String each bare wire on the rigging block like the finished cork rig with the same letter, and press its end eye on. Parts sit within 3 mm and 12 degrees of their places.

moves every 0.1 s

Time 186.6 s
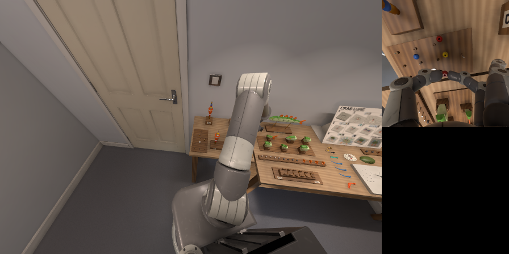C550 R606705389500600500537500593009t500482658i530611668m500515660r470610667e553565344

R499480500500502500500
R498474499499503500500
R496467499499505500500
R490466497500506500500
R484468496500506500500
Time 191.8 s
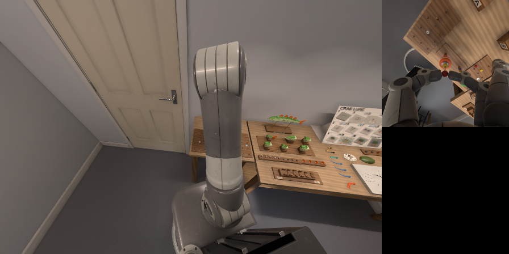C550 R546669380499600500581501558013t500480658i530611668m500516660r470610667e514535313

Ri500501500m500504500r500503498
Ri500508494r500508494
Ri500511491r500510493
Ri500511491m500501500r500509493
Rr500507495
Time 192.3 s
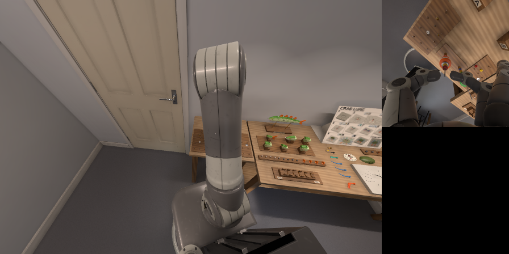C550 R546669380499600500581501558019t500477658i530620661m500520660r470620661e514535313

Ri500504496r500505496
Ri500502498
hold
Rr500502498
hold
R500496500t500502499m500498499r500502498
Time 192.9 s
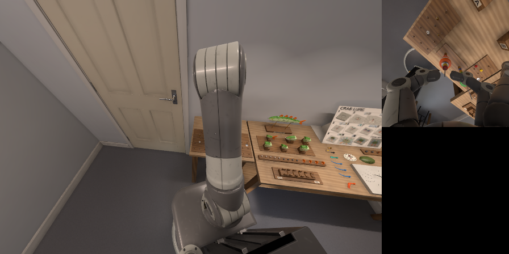C550 R546669380499600500581501558020t500477658i530624657m500520660r470622659e514535313

R500487500t500504498i500496504m500494497r500499500
R500478500500502500500t500502499i500500501m500497499r500502498
R502472499500504499500t500504498i500495504m500494497r500500499
R505476499499507499500t500500501i500502498m500502502r500505496
R510486499499513500500
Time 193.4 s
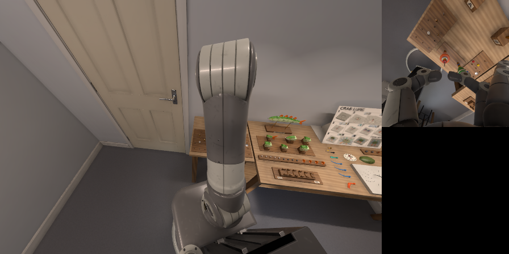C550 R547658380500600500585500553011t500480657i530619662m500515658r470619662e516532307

R512494499499517500500i500505496m500504502e495502503
R513496498498518499500i500505496r500505496
R512496498498518499500
R514498498498518499500r500502498
R516499498498519500500
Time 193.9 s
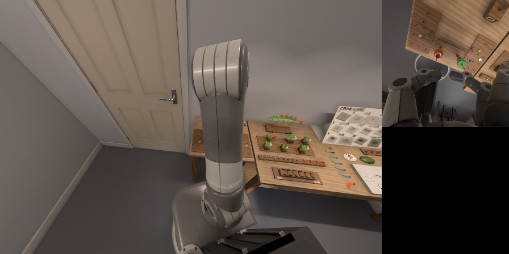C550 R554656379501600497598500521016t500480658i530623658m500519660r470625657e513533309

R517499498499518500500
R517500497499518500500i500502498
R517500497498518500500
R518500498498518500500
R517500499499518500500
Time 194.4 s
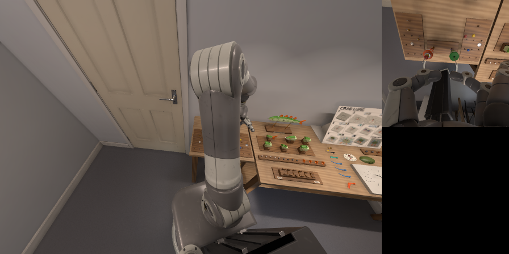C550 R563656378499600494599501486016t500480658i530623659m500519660r470625657e513536314

R517500498499518499500
R518500497498518499500i500503497
R518500498499518500500
R518500498499518500500
R516502497499518500500
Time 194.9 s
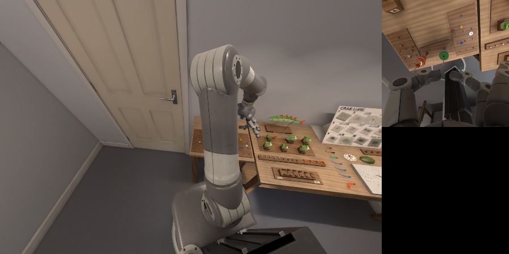C550 R573656376497600493588499452016t500480658i530622659m500519660r470625657e514540320

R511505498499518501500
R508508499499518501500
R508509499499518501500
R507510499499518501500
R507510499499518501500
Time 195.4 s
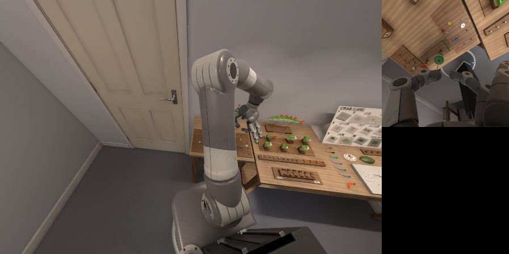C550 R578660376492599492566499425016t500480658i530622659m500519660r470625657e515545328

R506511499499518501500
R506510499499518500500
R507512498499518500500
R508515498499518501500
R511522497499518501500
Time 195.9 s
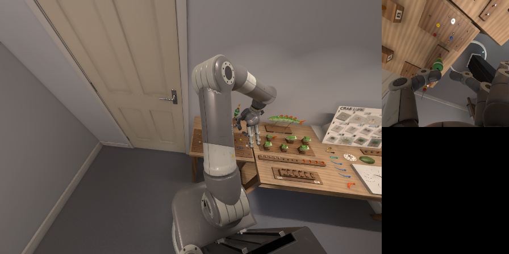C550 R582667375488599493536498407016t500480658i530622659m500519660r470625657e516551335

R513531497500517501500
R515537497500517501500
R516539498500517501500
R516540499500517501500
R516538498501517501500
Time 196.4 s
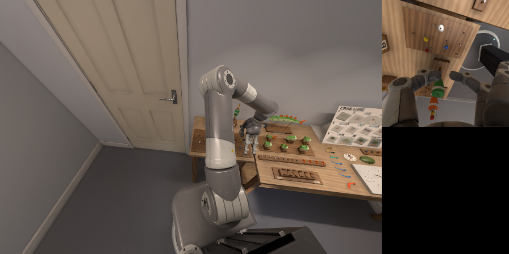C550 R589684374484599496507497400016t500479658i530622659m500519660r470625657e523565348

R513538497501514500500
R507539497500508500500
R501536499500504500500
R500528501
R501518501501500499500
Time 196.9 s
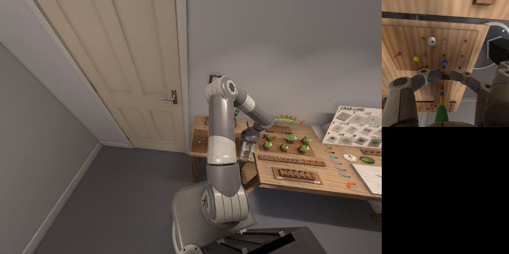C550 R594706373482598499488497401016t500479658i530622659m500519660r470625657e529578356

R500510501
R499506500
R500503500
R500502500
hold
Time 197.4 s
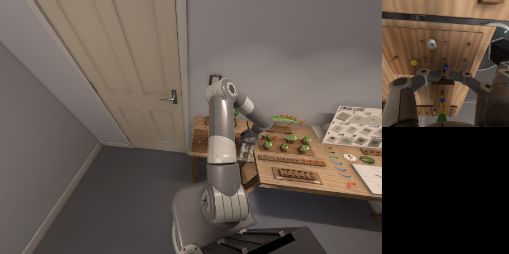C550 R594710373483599500489498401016t500479658i530622659m500519660r470625657e530580357

hold
hold
R501502499
R501504498
R500508498
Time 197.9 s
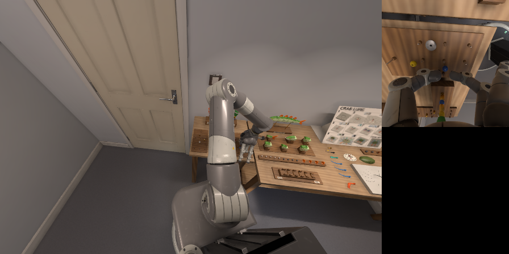C550 R594711373483599500489498401016t500479658i530622659m500519660r470625657e530581357

R500510499
R500509500
R501507500
R500505500
R500503500
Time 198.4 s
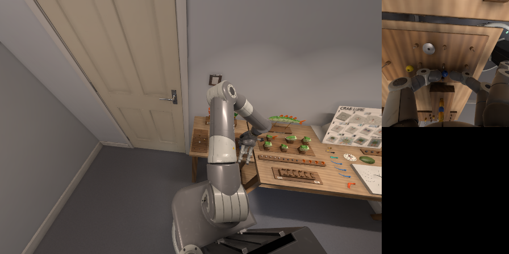C550 R594715373483599500489498401016t500479658i530622659m500519660r470625657e531584359

hold
hold
R500500500
hold
hold
R499500500
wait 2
R500501500t500504500i500502498m500496500
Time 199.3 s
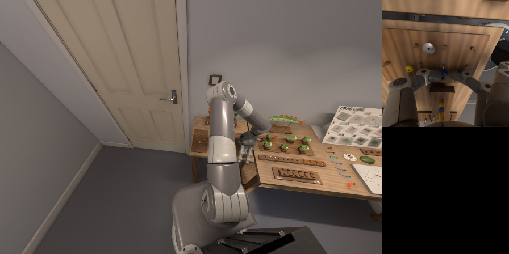C550 R594715373483599500489498401016t500480658i530622659m500519660r470625657e531584359

Rt500505500m500495500
R500500500m500495500
Rt500499500m500499500
Rt500500499i500501499m500497498r500496503
Ri500499501r500494505
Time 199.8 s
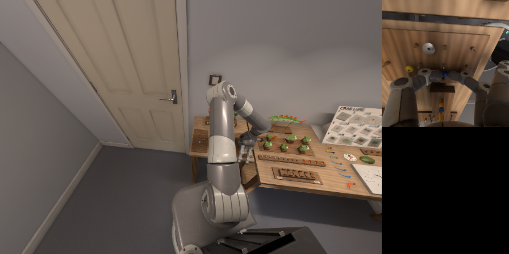C550 R594715373483599500489498401011t500482658i530621661m500516660r470623659e531584359

Rt500502499i500498502m500497498r500493506
Ri500498502m500497499r500493505
Ri500498502r500492506
hold
Rr500496503
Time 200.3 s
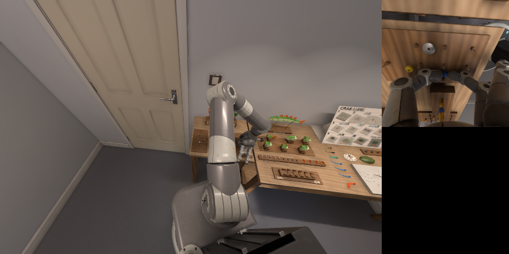C550 R594716373483599500489498401010t500482657i530617663m500515660r470613666e531584359

hold
R500498500
R500495500
R500492499i500499501
R500489499
